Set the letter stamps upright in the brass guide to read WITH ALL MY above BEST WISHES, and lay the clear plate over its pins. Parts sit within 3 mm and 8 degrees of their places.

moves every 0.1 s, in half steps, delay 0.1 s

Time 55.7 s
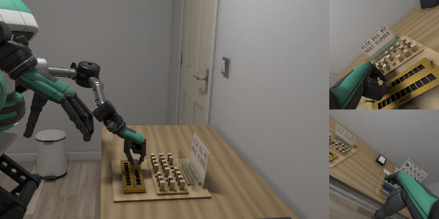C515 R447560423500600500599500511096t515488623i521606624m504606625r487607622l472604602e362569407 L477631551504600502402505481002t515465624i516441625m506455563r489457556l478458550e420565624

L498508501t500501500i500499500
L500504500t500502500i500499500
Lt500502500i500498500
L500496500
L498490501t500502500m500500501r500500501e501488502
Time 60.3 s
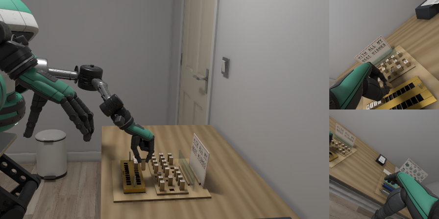C515 R447560423500600500599500511096t515488623i521606624m504606625r487607622l472604602e362569407 L481624540503600499402503481002t515466624i516441625m507455563r490458557l478459551e423567617

L486516509
L495510504
hold
hold
L500500500
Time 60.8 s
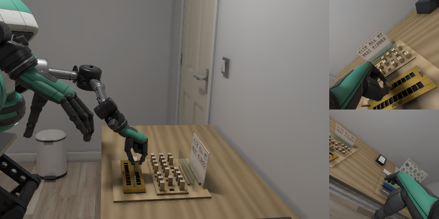C515 R447560423500600500599500511096t515488623i521606624m504606625r487607622l472604602e362569407 L479627543502600500402502481002t515466624i516441625m507455563r490458556l478458551e422567618

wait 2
L503502501501500502500
L503504501499500504500
L501506502
L500506500
L500508500
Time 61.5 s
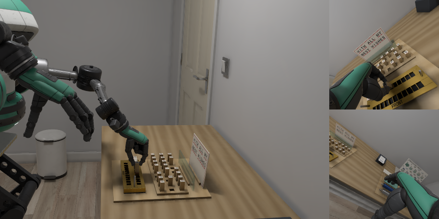C515 R447560423500600500599500511096t515488623i521606624m504606625r487607622l472604602e362569407 L479628543500600499402500481002t515466624i516441625m507455563r490458556l478458551e422567618

L500508500
L501506502
L501504502
hold
L500500500
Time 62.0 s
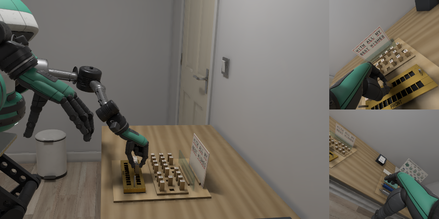C515 R447560423500600500599500511096t515488623i521606624m504606625r487607622l472604602e362569407 L479630543500600499402500481002t515466624i516441625m507455563r490458556l478458551e422568618

hold
hold
L500504500t501495499i501505499
L500508500t501500500i500501500
L500508500t500501500i500499500
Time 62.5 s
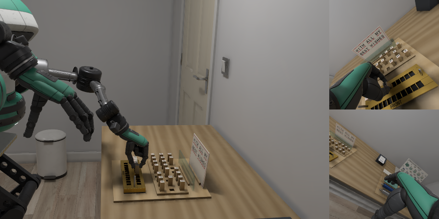C515 R447560423500600500599500511096t515488623i521606624m504606625r487607622l472604602e362569407 L479631543500600499402500481003t515466624i516441625m507455562r490458556l478458551e422569618

L500504500t500502500i500499500
Lt500502500i500498500
L498496501i500498500
L498488501m500500501r500500501
L503476501t500501500i500498500m500500502r500502503l500501504
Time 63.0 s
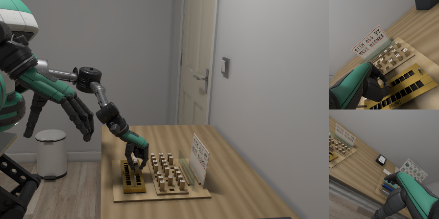C515 R447560423500600500599500511096t515488623i521606624m504606625r487607622l472604602e362569407 L479631543500600499402500481007t515469624i516438625m507455562r490458556l478458551e422569618

L515464505i499498500m500501507r500502506l500501503
L530458513m500501504r500501504l501502506
L555470523500502500500t500501500m500501507l501501504e503478501
L569494529500504500500r500500502l500500503e503488497
L564518524m499500505l500500502e502504493
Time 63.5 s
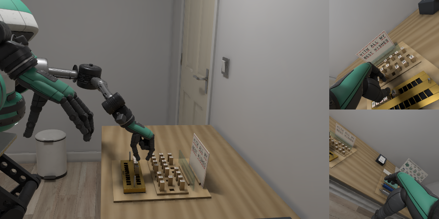C515 R447560422500600500599500511096t515488623i521606624m504606625r487607622l472604602e362569407 L488623546500600500402500482008t515470624i515436625m507456570r490459562l478461557e423564618

L546534518499502498500r500500502
L525538510m500500502r500500502
L506534504m500500501r500500502l501500501
L498524501r500500502
L500512500
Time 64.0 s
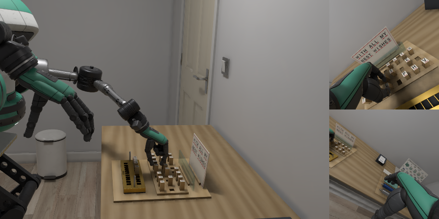C515 R447560423500600500599500511096t515488623i521606624m504606625r487607622l472604602e362569407 L496632550500600499401500484009t515470624i515436625m506457574r490460565l479461559e423569616

L499506498
hold
hold
hold
Lt500495500i501505500
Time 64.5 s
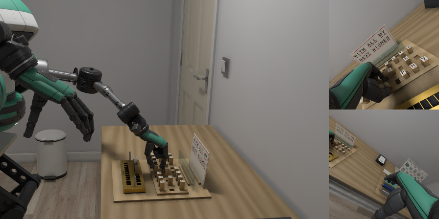C515 R447560422500600500599500511096t515488623i521606624m504606625r487607622l472604602e362569407 L496633549501600499401500483009t515470624i515436625m506457574r490460566l479461560e423569616

L498498501
hold
L498500501t500496499i500504499
Lt501492497i501508497m500500497r500500498l500500498
L500498500t501489496i502511496r500500497
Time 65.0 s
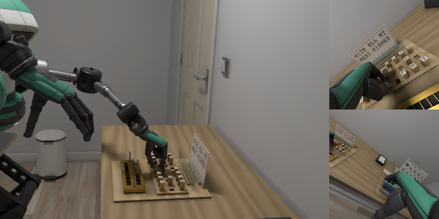C515 R447560423500600500599500511096t515488623i521606624m504606625r487607622l472604602e362569407 L496633550501600499401500483003t515466624i516440625m506456574r490460566l479461560e423569616

L500486500m500500497l501500497
L497472499m500500497r500500497
L486452490m500500497r500500497l501499498
L469436479500498500500m500500497l500500498e504468505
L448440465m500500497r500500497l500500498e506468498
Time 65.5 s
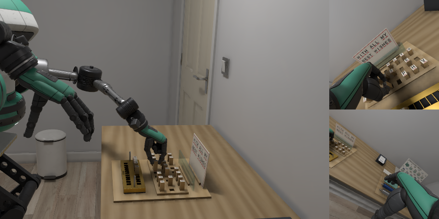C515 R447560423499600500599501511096t515488623i521606624m504606625r487607622l472604602e362569407 L494625548501600499401501483001t515465624i517441625m506456569r490460561l479460556e423565617

L431456454502498499500
L439474458502498499500i501510497m500500497r500499497l500499498
L455494469500498500500
L477518483500498500500m500500497l500499498
L492538494
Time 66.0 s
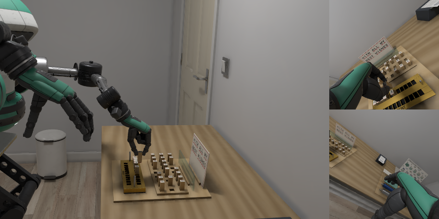C515 R447560422500600500599500511096t515488623i521606624m504606625r487607622l472604602e362569407 L480617538502600499402502481001t515465624i516441625m506456565r490459557l478459553e424564615

L498542501m500499498r500499499l500499498
L500536500e499510498
L500524500
L500512500r500499499
L498506501
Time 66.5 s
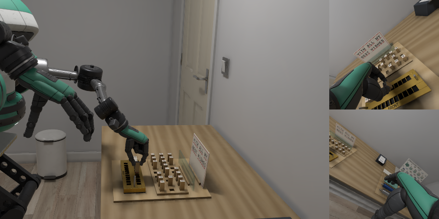C515 R447560422500600500599500511096t515488623i521606624m504606625r487607622l472604602e362569407 L479627538502600500402502481002t515465624i516441625m506455562r490458556l478458551e424567614

hold
hold
hold
L500502500501500497500
L498506501501500496500
L497508499501500496500
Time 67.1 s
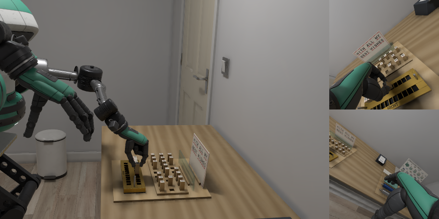C515 R447560423500600500599500511096t515488623i521606624m504606625r487607622l472604602e362569407 L479627538503600500402503481002t515465624i516441625m506455562r490457556l478458551e424567614

L500508500
L500508500
L500508500
L500506500
L500504500
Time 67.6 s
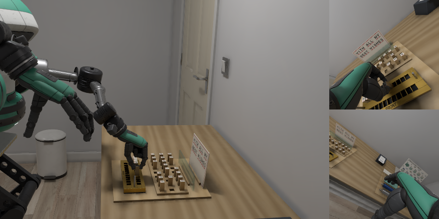C515 R447560423500600500599500511096t515488623i521606624m504606625r487607622l472604602e362569407 L479630538504600500402504481002t515465624i516441625m506455562r490457556l478458551e424568614

hold
hold
hold
L498504501t501495499i501505498
L498510501t501500500i500501500
L501508502t500501500i500499500
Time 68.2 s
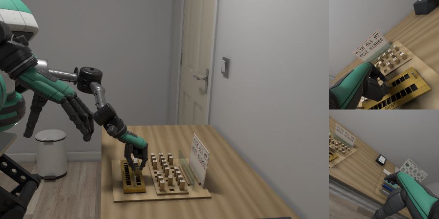C515 R447560422500600500599500511096t515488623i521606624m504606625r487607622l472604602e362569407 L479631538504600500402504481003t515466624i516441625m506455562r490457556l478458551e424569614

L500504500t500501500i500498500
L500500500t500502500i500498500
L500498500i500498500
L500490500m500500501r500500501
L500480500t499502500i499498500m500500502r500503503l500501501
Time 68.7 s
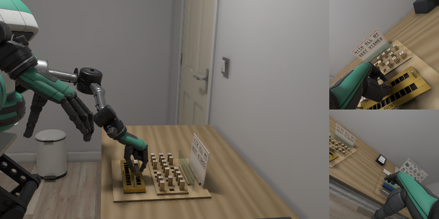C515 R447560422500600500599500511096t515488623i521606624m504606625r487607622l472604602e362569407 L479632538504600500402504481007t516468624i516438625m506455562r490457556l478458551e424569614

L504470501m500501507r500502506l501502505
L513464500m500503506r500501504l500502504
L537474497499502503500t500501500m500501507r500500503l501501506e507480489
L564492494m500500505r500500502
L585498494m500499504l501500504
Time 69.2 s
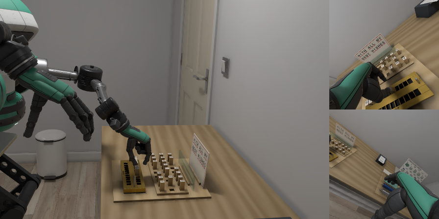C515 R447560423500600500599500511096t515488623i521606624m504606625r487607622l472604602e362569407 L485625538503600500402503482008t515470624i515436625m507457571r490460562l478461557e425566611

L597500491499502503500r500500502l500500502
L601498492499502503500m500500502r500500502
L595500492498502501500r500500502
L576514494r500500502e507504436
L554528496500500500500
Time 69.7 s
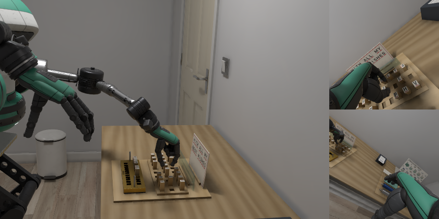C515 R447560422500600500599500511096t515488623i521606624m504606625r487607622l472604602e362569407 L510625536500600499401500483009t515470624i515436625m507457574r490460565l478461559e428567594

L529530498
L508528499
L501520502
L500512500
hold
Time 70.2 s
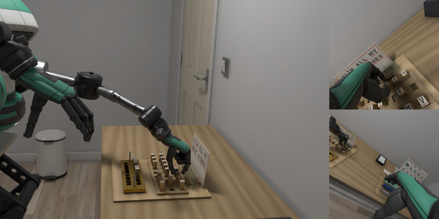C515 R447560423500600500599500511096t515488623i521606624m504606625r487607622l472604602e362569407 L516632536500600499401500483009t515470624i515436625m507457574r490460566l479461559e428570589

hold
hold
Lt500496500i500505500
hold
Li500505500
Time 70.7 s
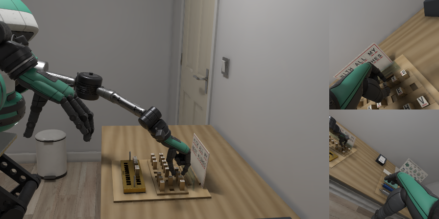C515 R447560423500600500599500511096t515488623i521606624m504606625r487607622l472604602e362569407 L516633535500600499401500483004t515468624i515439626m507457574r490460566l479461559e428570589

Lt501500500
Lt500496499i501506498m500500499r500500499l500500499
Lt501491497i502510496m500500497r500500497l500500497
L500494500t501489497i502510496l501500497
L500482500t501489497m500500497r500500497
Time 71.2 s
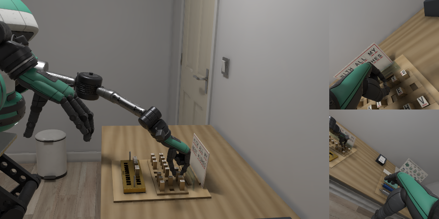C515 R447560423500600500599500511096t515488623i521606624m504606625r487607622l472604602e362569407 L516632535500600499401500483002t515467624i516442625m507457572r490460563l479461557e428570589

L492462501m500500497r500500497l501499498
L477442500i501509497m500500497l500500498
L457436498m500500497r500500497l500500498
L435446497500500500500m500500497l500500498e498470556
L421466498500498500500m500500497r500499497l500499498e495476557
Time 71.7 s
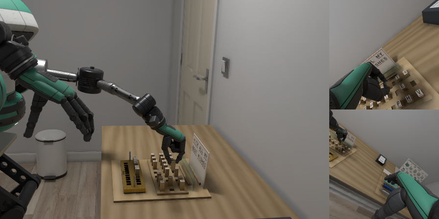C515 R447560423500600500599500511096t515488623i521606624m504606625r487607622l472604602e362569407 L507619535501600499401501483002t515466624i516442625m507457568r491460559l479460554e428563599

L415486498500498500500e494490549
L414496496m500500497l500499498e491498541
L414500496503498501500r499499499e492500532
L425510497e493504524
L442532497m500499499r499499499l500499499e495514515
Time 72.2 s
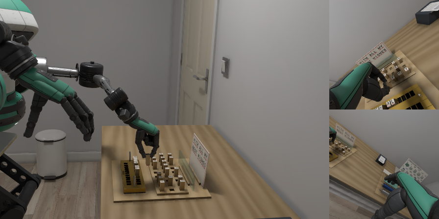C515 R447560423499600500599501511096t515488623i521606624m504606625r487607622l472604602e362569407 L485617534503600500402503481002t515466624i516442625m507457564r490458557l478459551e426562610

L466540499
L485540499
L496532499
L498520501
L500508500
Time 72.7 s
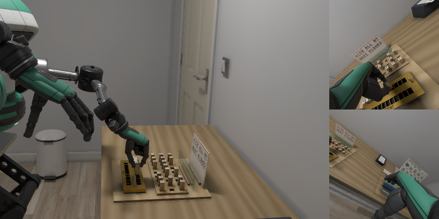C515 R447560423500600500599500511096t515488623i521606624m504606625r487607622l472604602e362569407 L480626534502600500402502481002t515466624i516442625m507456563r490458556l478458551e425567610

L500504500
hold
hold
hold
L501502502499500503500
L503506501499500504500
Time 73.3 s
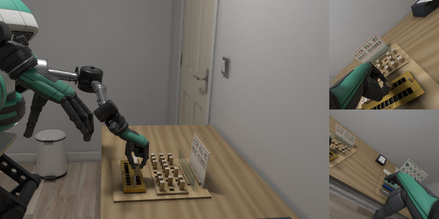C515 R447560422500600500599500511096t515488623i521606624m504606625r487607622l472604602e362569407 L480627534501600500402501481002t515466624i516442625m507456563r490458556l478458551e425567610

L503508501
L500508500
L500508500
L500508500
L500506500
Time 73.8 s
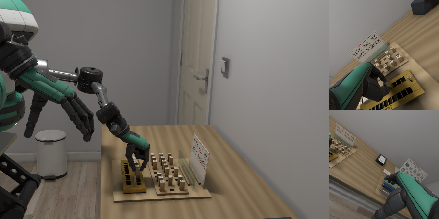C515 R447560422500600500599500511096t515488623i521606624m504606625r487607622l472604602e362569407 L480630534500600500402500481002t515466624i516442625m507456563r490458556l478458551e425568610

hold
L500500500
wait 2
L498506501t501495499i501505499
L498510501t499500500i500501500
L500508500t500501500i500499500
